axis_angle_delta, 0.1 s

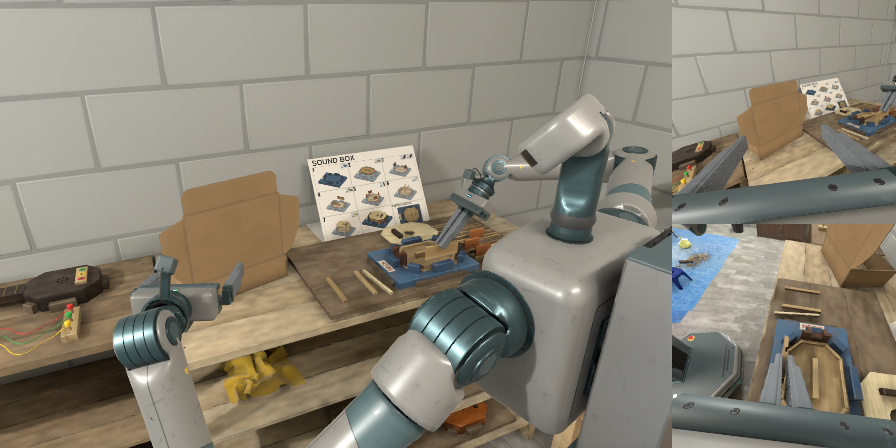R 519 -269 121, 16 62 -77, 97 -25 0, 7. L 511 434 289, 77 -61 -17, -62 -79 3, 128. Base. Camera -262 704 737, 72 -55 -41, -61 -79 -2

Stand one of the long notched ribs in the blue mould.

right position: 0.0 -0.1 -0.5; gripper: 0.0
left position: 0.0 0.0 0.0
base: 0.0 0.0 0.0
